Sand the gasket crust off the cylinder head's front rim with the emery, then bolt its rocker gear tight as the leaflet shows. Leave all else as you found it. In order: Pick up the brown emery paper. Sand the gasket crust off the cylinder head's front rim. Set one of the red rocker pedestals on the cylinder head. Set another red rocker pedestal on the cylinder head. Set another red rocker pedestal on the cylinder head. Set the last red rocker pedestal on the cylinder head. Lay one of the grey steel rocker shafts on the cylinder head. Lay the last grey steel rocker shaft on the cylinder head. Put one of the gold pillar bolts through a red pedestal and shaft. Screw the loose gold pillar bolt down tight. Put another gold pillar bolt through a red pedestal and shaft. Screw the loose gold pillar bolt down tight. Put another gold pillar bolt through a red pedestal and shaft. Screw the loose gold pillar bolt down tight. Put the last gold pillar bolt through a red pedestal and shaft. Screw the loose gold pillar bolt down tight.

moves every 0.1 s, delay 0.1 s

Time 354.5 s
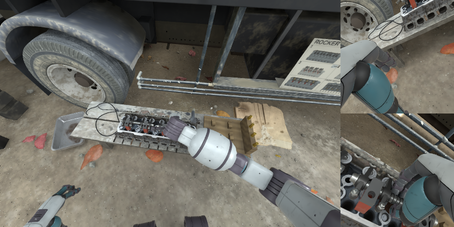C554 R504676347500600501519499598015t521542652i534576654m509577654e599632261 L390672251500600501508501400119t521513652i530370654m506370654e390579116 E494555

R500497500
hold
hold
hold
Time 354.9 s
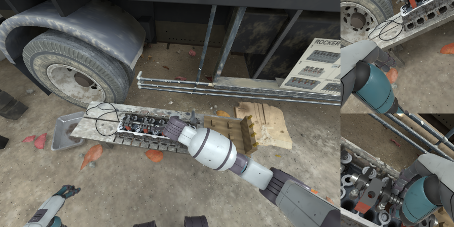C554 R504676347500600501519499598015t521542653i534576654m509577654e599632261 L390671251500600501508501400119t521513652i530370654m506370654e390579116 E494555

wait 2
R500500499t502520493i498489496m499490496
Rt500502500i500499500m500499500
Rt500499500i500501500m500501500
hold
Rt500500499i500500499m500500499
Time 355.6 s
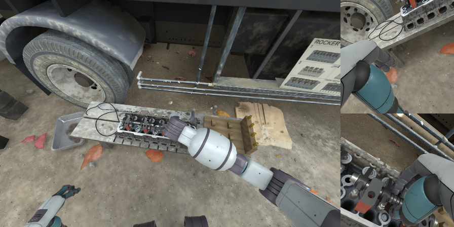C554 R504676347500600501519499598018t521540653i534578654m509579654e599632261 L390671251500600501508501400119t521513652i530370654m506370654e390579116 E494555

Rt500499500i500501500m500500499
Rt500497500i500503500m500503500
Rt500497500i500503500m500503500
R500497500m500503500
R501490500t500497500i499500500m500501500
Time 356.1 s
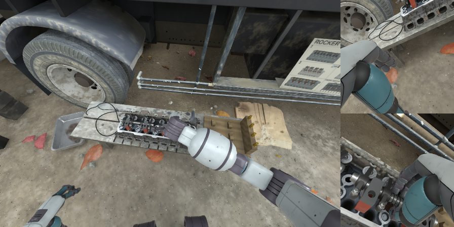C554 R504676347500600501519499598024t521537653i534581654m509582654e599632261 L390671251500600501508501400119t521513652i530370654m506370654e390579116 E494555

R500482500m500499500
R500474500
R500471500
R500474500e500495510
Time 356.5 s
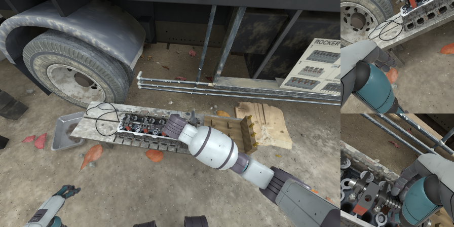C554 R504669347500600501519499598027t521535653i534581654m509582654e599632262 L390671251500600501508501400119t521513652i530370654m506370654e390579116 E494555

R499481500m500500501
R500490501
Ri500501500
hold
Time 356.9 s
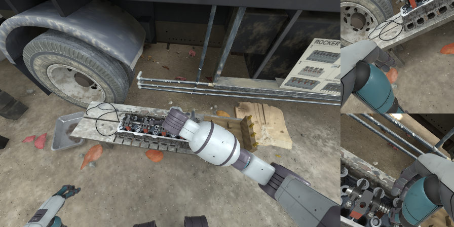C554 R504661347500600501519499598027t521534653i534581654m509582655e599630265 L390672251500600501508501400119t521513652i530370654m506370654e390579116 E494555

hold
Rt501499501i500502501
Rt501490502i499512503m499493496
Rt500474503i496527503m498477474
Rt500460500i493536500m498473454
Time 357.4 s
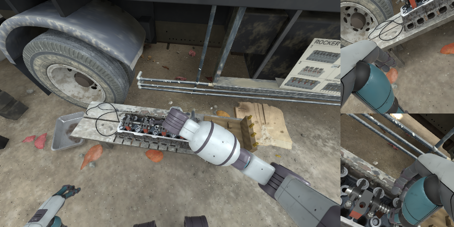C554 R505661347500600501519499598034t521530654i533589656m509578652e599630265 L390671251500600501508501400119t521513652i530370654m506370654e390579116 E494555

Rt501465498i490535496m499484450
Rt501475496m500494468
Rt500488497i494510497m502500483
Ri498503499m501499493
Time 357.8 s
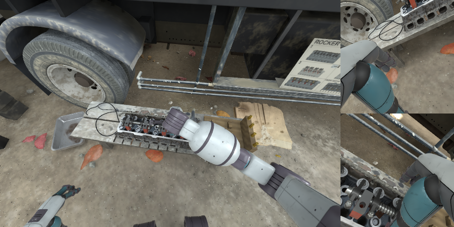C554 R505661347500600501519499598081t522490653i523628654m508555599e599630265 L390671251500600501508501400119t521513652i530370654m506370654e390579116 E494555

Rm501500495
R504500499500501500500t500506501i500497501
R512500497500502500500t500510501i500494501
R522500494500503500500t500512501i500491501
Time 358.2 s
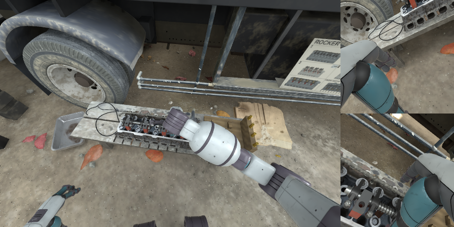C554 R506661347500600501520499598081t522490653i522627654m509555593e599630265 L390672251500600501508501400119t521513652i530370654m506370654e390579116 E494555

R531499492500504500500t500511500i500490500e525493486
R538500491501505500500t500511500i500492499e530491484
R541500491501506500500t500511500e532490481
R542500490500506499500t499511500i499495499e531489480
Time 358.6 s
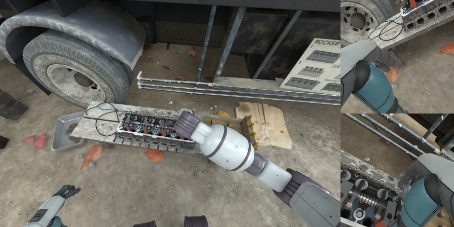C554 R519661344500600502526498597059t522504653i522613655m509555593e609628259 L390672251500600501508501400119t521513652i530370654m506370654e390579116 E494555

R542499490500506499500t499511500i499493500e531486480
R542501490500506499500t500511500i500491500e531485480
R542500490500506500500t500510500i500489500e531484479
R542500490500506500500t500509500i500489500e531482479
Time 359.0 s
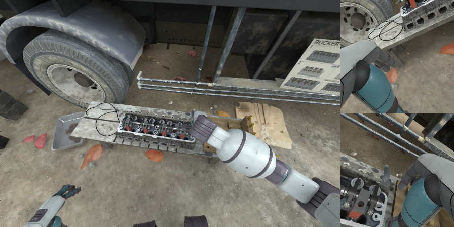C554 R537661339501600502534498594042t521517653i521604655m509555593e622623250 L390672251500600501508501400119t521513652i530370654m506370654e390579116 E494555

R543500490501506499500t500508500i500489500e531480479
R543500490501506499500t500508500i501489500e530479480
R542500490500506500500t500509500i501489500e530477480
R542500491500506500500t500501500i500496500e529475481
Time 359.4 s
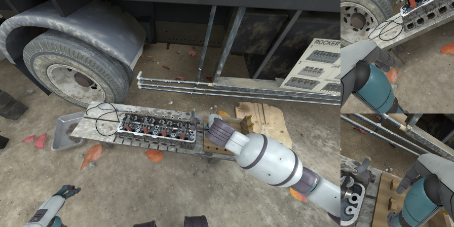C554 R555661334501600503542497591025t521527653i522591655m509555593e635614241 L390672251500600501508501400119t521513652i530370654m506370654e390579116 E494555

R542500491500506499500t501513497i502485497m500500498e528473481
R542500490500506499500t501500500i500498500m499500500e527471482
R542499490500505499500t500502500i500498500m500500501e527469482
R542500490501505500500t501508498i501492498m500500499e527466483
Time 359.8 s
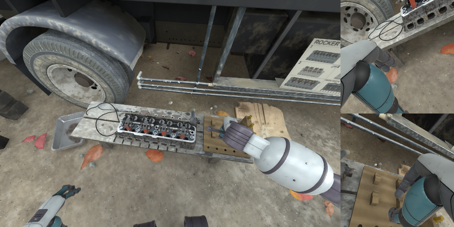C554 R572661330502600503550497587013t522534652i523581654m508554592e646603233 L390672251500600501508501400119t521513652i530370654m506370654e390579116 E494555

R542500490501506500500t500498500i500501500m500500501e526463485
R542500490500506499500t500502500i500497500m500499500
R543499490500506499500t499495502i499506502m500500501
R542500490500506500500
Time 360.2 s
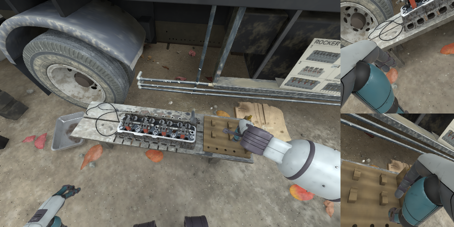C554 R590661326502600503557496582012t522535652i523580654m508554593e657588226 L390671251500600501508501400119t521513652i530370654m506370654e390579116 E494555

R542500490500506500500e520453495
R542502492501506499500e518452501
R542505494501505499500e515454503
R540510495500503500500
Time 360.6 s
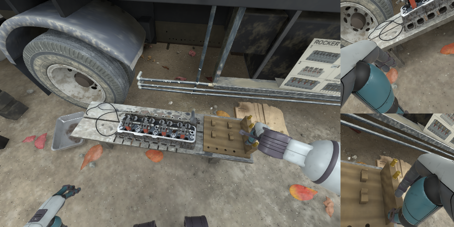C554 R608662322503600504564495577015t521533654i523583655m509554593e666568223 L390672251500600501508501400119t521513652i530370654m506370654e390579116 E494555

R537514499
R530515501
R522513501
R513508501
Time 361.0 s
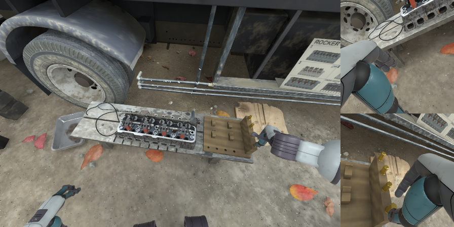C554 R622668321503600504565495576015t521533654i523583655m509554593e669555225 L390672251500600501508501400119t521513652i530370654m506370654e390579116 E494555

R506504500
hold
hold
hold
R500506500t500502500i500499500
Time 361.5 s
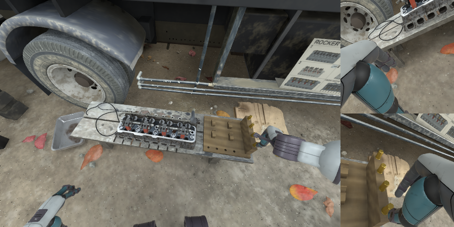C554 R624669321503600504565495576015t521533654i523583655m509554593e670553225 L390672251500600501508501400119t521513652i530370654m506370654e390579116 E494555

R501512500t500506499i500495499m500500499
R501518500500500499500t500503500i500498500m500500501
R501519501500499499500t500504499i500497499m500500499
R500516501t500499500i500501500m500500501
